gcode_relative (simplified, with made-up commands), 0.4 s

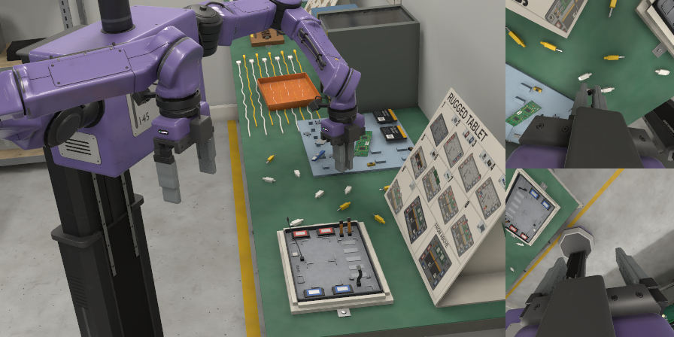R 370 -248 333, 0 0 -100, 0 -100 0, 94. L 386 330 79, 0 0 -100, -50 -87 0, 13. Base. Camera 1003 -1065 882, -47 75 -46, 87 49 -8

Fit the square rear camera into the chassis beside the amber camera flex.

T2 G91 G1 X49.0 Y-94.9 Z-2.4 A0.0 B0.0 C-16.7 S9.1
